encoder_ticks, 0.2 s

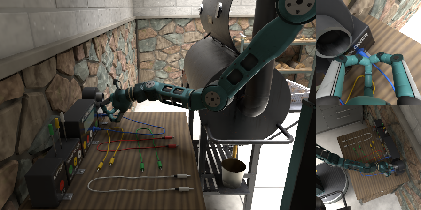R joints 39 29 63 63 -30 90, 624 -365 920, 56 -39 -73, -82 -16 -55, 0, tips 0 -4 133, 9 5 138, -9 5 138. Torso joints 725. Base. Camera 493 626 1354, -8 -93 -37, -100 9 -2
2488,2375,2759,2766,1710,3068,0,0,-4,133,9,5,138,-9,5,138,725,0,0,2048

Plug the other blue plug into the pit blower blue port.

2481,2396,2727,2783,1722,3049,24,0,15,116,-21,-12,101,21,-12,102,725,0,0,2048
